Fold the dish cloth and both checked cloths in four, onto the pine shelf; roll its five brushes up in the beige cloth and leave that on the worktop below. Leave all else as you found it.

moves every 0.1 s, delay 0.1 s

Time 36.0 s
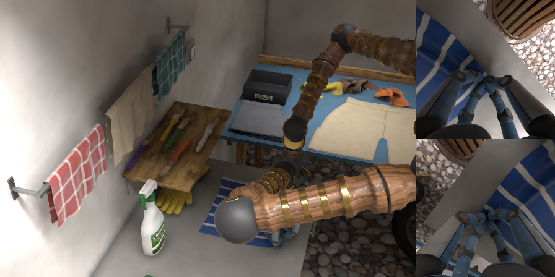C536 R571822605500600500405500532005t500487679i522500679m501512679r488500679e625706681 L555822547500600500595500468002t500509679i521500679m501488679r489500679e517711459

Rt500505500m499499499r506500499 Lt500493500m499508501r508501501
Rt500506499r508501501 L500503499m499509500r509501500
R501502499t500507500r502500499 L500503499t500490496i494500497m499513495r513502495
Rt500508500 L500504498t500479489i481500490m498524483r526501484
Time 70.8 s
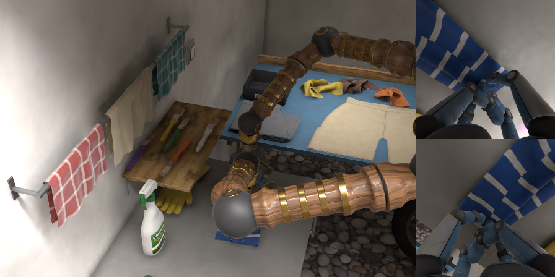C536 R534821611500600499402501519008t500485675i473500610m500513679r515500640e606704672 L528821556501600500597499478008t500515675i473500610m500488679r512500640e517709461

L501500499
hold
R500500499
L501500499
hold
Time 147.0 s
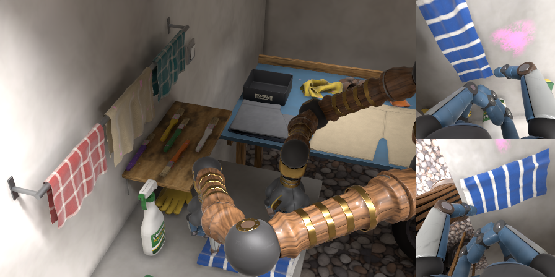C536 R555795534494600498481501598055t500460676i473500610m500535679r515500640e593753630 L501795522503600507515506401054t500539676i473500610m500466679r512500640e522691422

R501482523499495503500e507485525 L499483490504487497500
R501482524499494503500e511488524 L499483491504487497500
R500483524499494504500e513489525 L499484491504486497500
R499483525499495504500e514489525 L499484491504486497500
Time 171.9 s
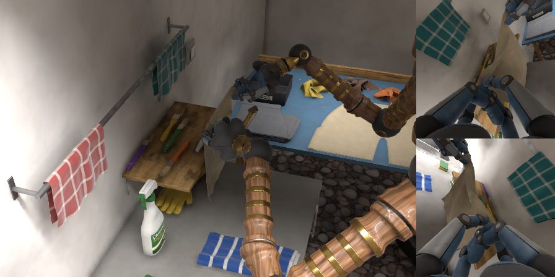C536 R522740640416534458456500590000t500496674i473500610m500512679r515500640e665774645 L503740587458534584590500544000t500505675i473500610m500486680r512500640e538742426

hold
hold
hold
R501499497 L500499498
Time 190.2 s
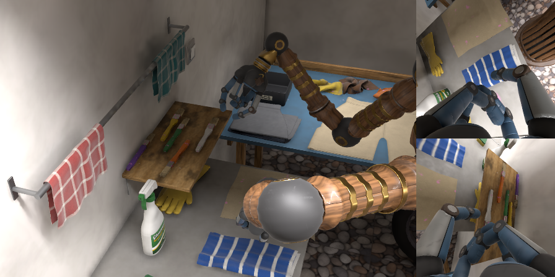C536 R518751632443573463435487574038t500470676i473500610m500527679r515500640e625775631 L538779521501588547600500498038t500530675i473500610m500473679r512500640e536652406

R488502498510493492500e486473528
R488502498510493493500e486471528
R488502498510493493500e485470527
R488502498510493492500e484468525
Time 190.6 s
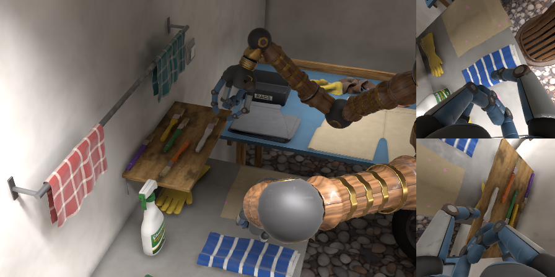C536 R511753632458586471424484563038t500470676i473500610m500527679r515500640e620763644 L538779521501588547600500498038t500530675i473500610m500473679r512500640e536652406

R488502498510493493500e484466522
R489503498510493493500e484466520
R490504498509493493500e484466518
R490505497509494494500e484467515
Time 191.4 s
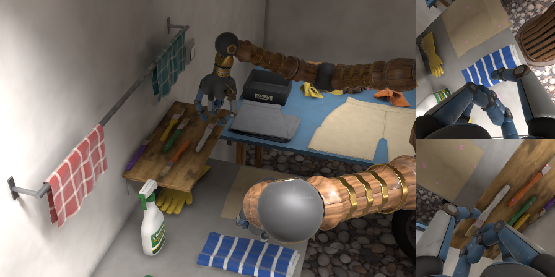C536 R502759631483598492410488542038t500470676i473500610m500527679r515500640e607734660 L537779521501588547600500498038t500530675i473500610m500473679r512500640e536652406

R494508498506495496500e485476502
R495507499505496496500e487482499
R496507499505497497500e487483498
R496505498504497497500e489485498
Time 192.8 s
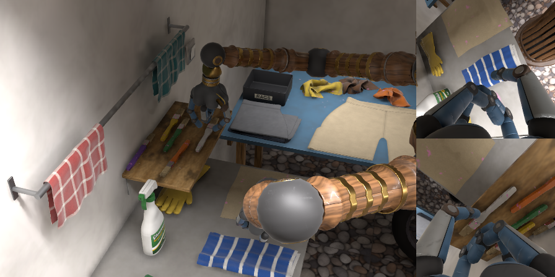C536 R498764630492600503406492532038t500470676i473500610m500527679r515500640e599720662 L538779520501588547600500498038t500530675i473500610m500473679r512500640e536652406

hold
R501507500
R500514501
R499517501
R499516501
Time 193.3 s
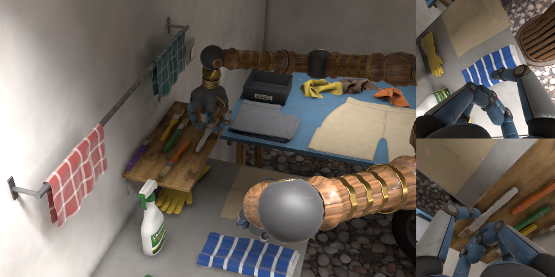C536 R498767630492600503406492532038t500470676i473500610m500527679r515500640e599722662 L538779520501588547600500498038t500530675i473500610m500473679r512500640e536652406

R500509500
R501502500
Rt500500499
Rt500501498
hold
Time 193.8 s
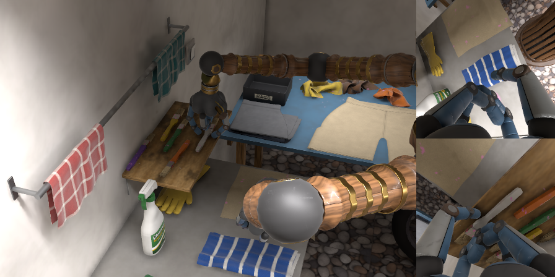C536 R497772631492600503406492532037t500471675i473500610m500527679r515500640e600724661 L538779520501588547600500498038t500530675i473500610m500473679r512500640e536652406

R501500500t500501500
R501502500t500499501
R502503500
R501499500m501500501
R501499500t500499500
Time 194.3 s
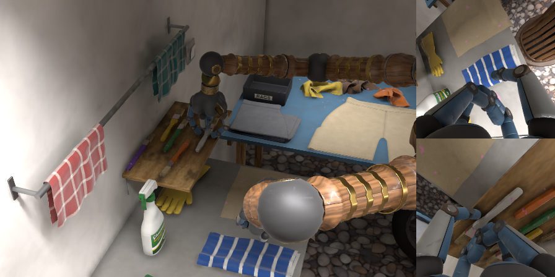C536 R497773631492600503406492532036t500472674i473500610m500527678r515500640e600724661 L538779520501588547600500498038t500530675i473500610m500473679r512500640e536652406

Rt500500499
Rt500501500
Rt500500501
Rm499500500
Rt500508501m499502500
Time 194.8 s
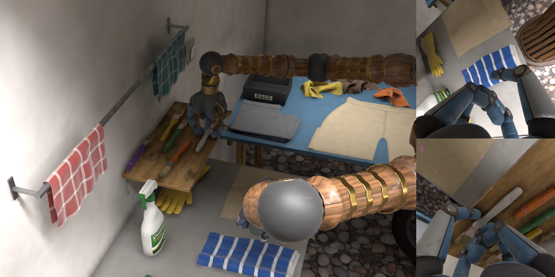C536 R497772631492600503406492532037t500471674i473500610m500527679r515500640e600724661 L538779520501588547600500498038t500530675i473500610m500473679r512500640e536652406

Rt500505504m500494500
Rt500505504m500494500
Rt500505503
Rt500505503
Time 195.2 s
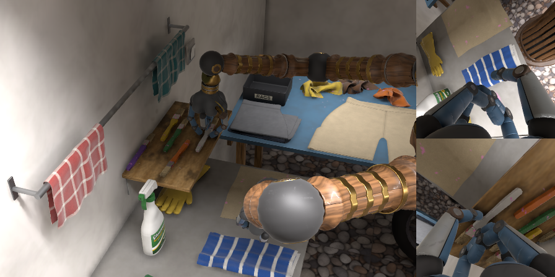C536 R497772630492600503406492532025t500478677i473500610m500523679r515500640e600724661 L538779520501588547600500498038t500530675i473500610m500473679r512500640e536652406

Rt500505503
Rt500505502
Rt500508500m500499500
Rt500515494m500497500
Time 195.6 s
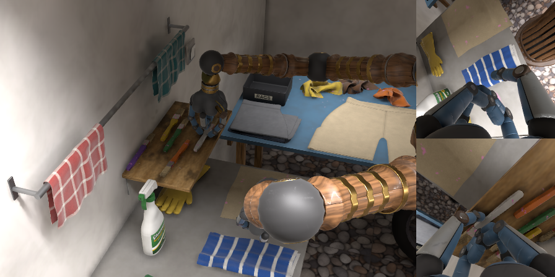C536 R497771630493600502406492532017t500486680i473500610m500523680r515500640e599724661 L538779520501588548600500498038t500530675i473500610m500473679r512500640e536652406

Rt500520488
Rt500520488
Rt500519488
Rt500518489
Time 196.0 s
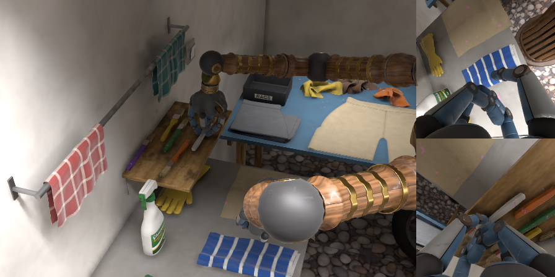C536 R497772630492600503406492532014t500494677i473500610m500528682r515500640e599724661 L538779520501588547600500498038t500530675i473500610m500473679r512500640e536652406

Rt500513491
Rt500508494
Rt500502497
hold
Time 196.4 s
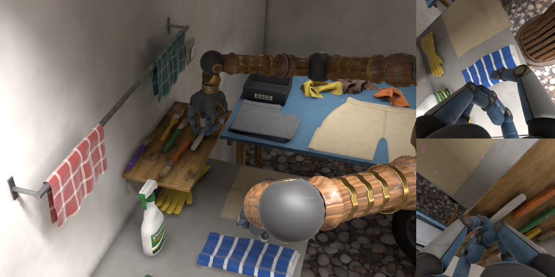C536 R497771630492600503406491532014t500497675i473500610m500531683r515500640e600724661 L538779520501588548600500498038t500530675i473500610m500473679r512500640e536652406

hold
R502503500t500504497
Rt500504496
R502501500500500499500t500505496
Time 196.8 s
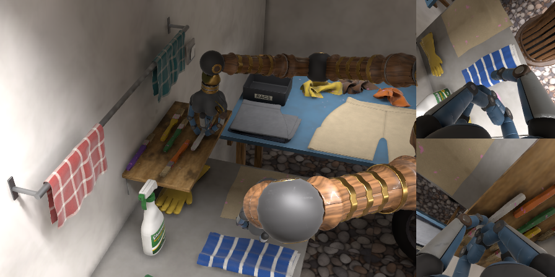C536 R496772631491600503406491532015t500495676i473500610m500529683r515500640e600724661 L537779520501588547600500498038t500530675i473500610m500473679r512500640e536652406

R503498500t500506495
R503495500t500509494
R502491500t500510493
R502489499
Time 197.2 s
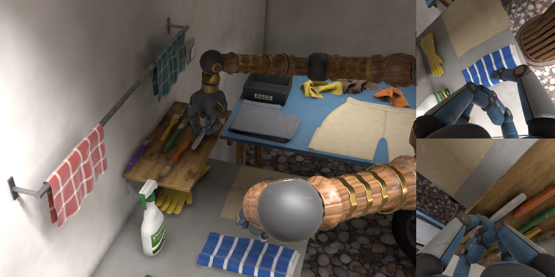C536 R497770631492600503406492532014t500496673i473500610m500530683r515500640e600724661 L537779520501588547600500498038t500530675i473500610m500473679r512500640e536652406

R503489499
R502489499500499500500e497490502
R502490500e497486504
R502491500e497487503
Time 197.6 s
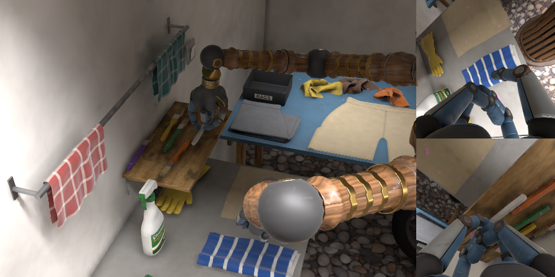C536 R497766630492600503406491532013t500499672i473500610m500532684r515500640e599721662 L538779520501588547600500498038t500530675i473500610m500473679r512500640e536652406

R502493500e498488503
Re498493501
R501498500
hold
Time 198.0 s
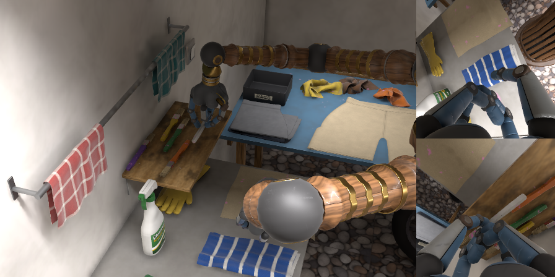C536 R497764630492600503406492532013t500499672i473500610m500532684r515500640e599716664 L538779520501588547600500498038t500530675i473500610m500473679r512500640e536652406

hold
R506499498
R511499496
R514498495
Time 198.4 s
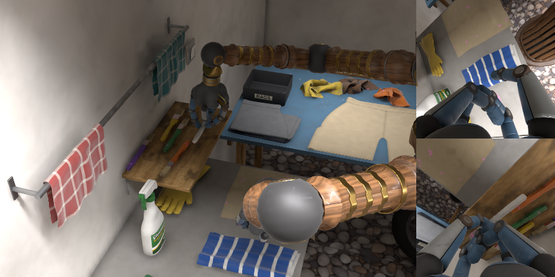C536 R498764630492600503405492532013t500500671i473500610m500532684r515500640e599716664 L537779520501588547600500498038t500530675i473500610m500473679r512500640e536652406

R514498494e507494507
R515498494e507486510
R516498494e507492508
R517499493500500500500e506501504
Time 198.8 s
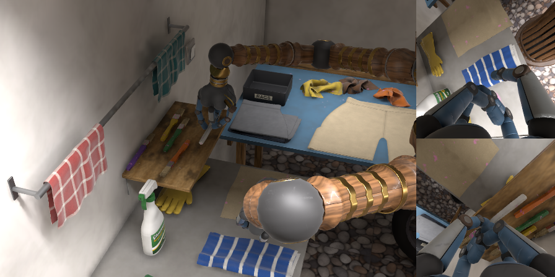C536 R504763627492600503406491532013t500500671i473500610m500532684r515500640e603714667 L538779520501588547600500498038t500530675i473500610m500473679r512500640e536652405

R518499493e507502504
R518499492e507495506
R519499492e507488508
R520498491e507492507
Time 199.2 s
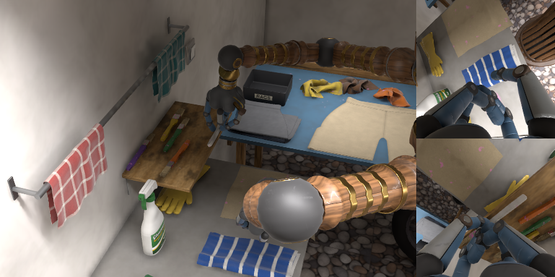C536 R511763624491600504406491532012t500501671i473500610m500532684r515500640e608714670 L538779520501588547600500498038t500530675i473500610m500473679r512500640e536652406

R521499490t500497502e508500505
R521500491t500497501
R517500492t500498500
R509500496t500500499
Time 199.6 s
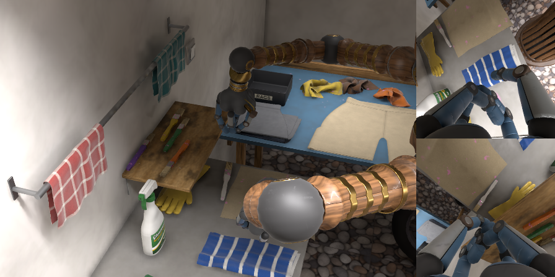C536 R521763620491600504406491532000t500501670i473500610m500520680r515500640e612712673 L538779520501588547600500498038t500530675i473500610m500473679r512500640e536652406

Rt500501499
Rt500500499
R501499500500500500500t500499500i501500505m500501501r503500495
Rt500480510i516500536m500518505r490500515
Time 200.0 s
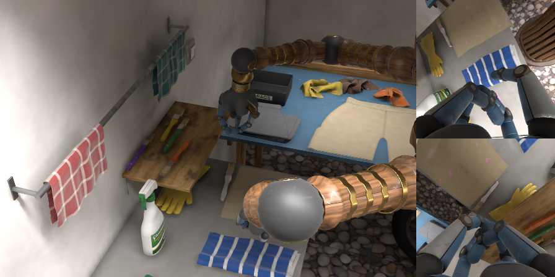C536 R522763619492600503406491532000t500502668i473500610m500520680r515500640e613713674 L537779520501588547600500498038t500530675i473500610m500473679r512500640e536652406

Rt500448519i577500574m500549508r426500547
Rt500409514i637500566m500570503r370500535
Rt500417503i653500528m500567497r359500498
Rt500445495i608500486m500545493
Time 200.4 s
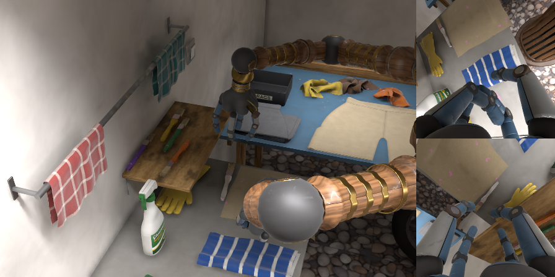C536 R522763619492600503406491532118t500434688i559500687m500571688r428499688e613713674 L538779520501588547600500498038t500530675i473500610m500473679r512500640e536652406

Rt500476494i551500478m500528492r453500475
Rt500486495i518500489m500514495r483500487
Rt500491497i511500492
R502500499t500503498i510500492m500498499
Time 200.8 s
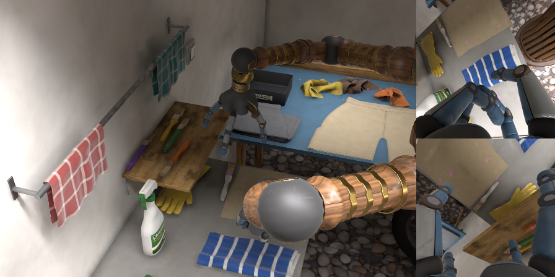C536 R522763619492600503406491532195t500393680i637500665m500608679r356500659e613713674 L538779520501588547600500498038t500530675i473500610m500473679r512500640e536652406

R504500499t500513500m500491500
R506500499t500514500m500488500
R507499498t500510500m500489500
R507500498m500489500
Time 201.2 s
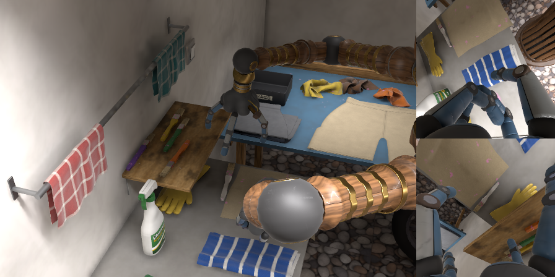C536 R523764619492600503406491532174t500405679i645500658m500598679r357500660e614714674 L538779520501588547600500498038t500530675i473500610m500473679r512500640e536652406

R507500498t500503500m500489500e502495503
R508501498t500504500m500489500e502490504
R509501498t500506500m500489500e502489504
R508501498t500507500m500489500e503491504
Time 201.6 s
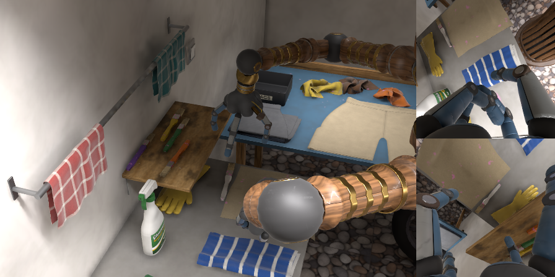C536 R526764618492600504406491532156t500410679i645500658m500586679r357500660e615712675 L538779520501588547600500498038t500530675i473500610m500473679r512500640e536652406

R508501498t500508500m500488500e502497502
R509501498499500500500t500508500m500488500e503502501
R508502498t500508500m500488500
R508502499t500507500m500488500
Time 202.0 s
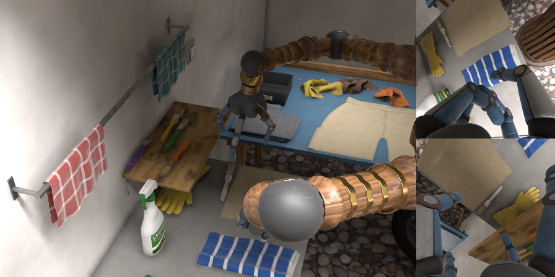C536 R529765617491600503406491532136t500418679i645500658m500574679r357500660e617710677 L538779520501588547600500498038t500530675i473500610m500473679r512500640e536652406

R507502498t500508500m500488500
R506502498t500508500m500488500
R505503499t500509500m500488500
R504504500t500511500m500488500
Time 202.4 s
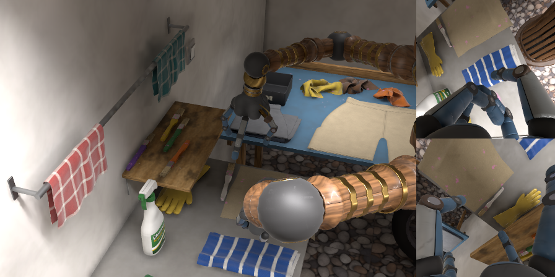C536 R532766616491600503406491532112t500428679i645500658m500560679r357500660e619711677 L538779520501588547600500498038t500530675i473500610m500473679r512500640e536652406

R503504500500499500500t500512499m500487497
R503505500t500513500m500487493
R503506500500499500500t500513499m500488489
R503507500500499501500t500512500m500489486
